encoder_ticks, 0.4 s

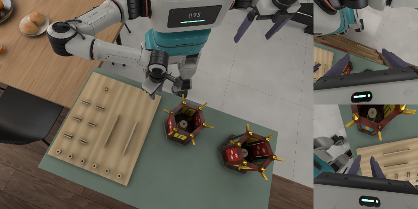R joints 111 48 -103 124 -76 84 31, 362 -176 1009, 0 1 -100, 67 -74 -1, 37. L joints 125 61 -73 129 136 -112 81, 241 236 1183, 0 0 -100, 0 100 0, 128. Torso joints 389. Base. Camera 674 -260 1772, -32 10 -94, 16 99 5
3316,2597,875,3457,1178,3007,2406,37,3471,2742,1214,3518,3600,772,2965,128,389,0,0,2048

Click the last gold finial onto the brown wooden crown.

3281,2832,836,3587,1085,3025,2198,40,3472,2740,1214,3519,3600,772,2966,128,389,0,0,2048
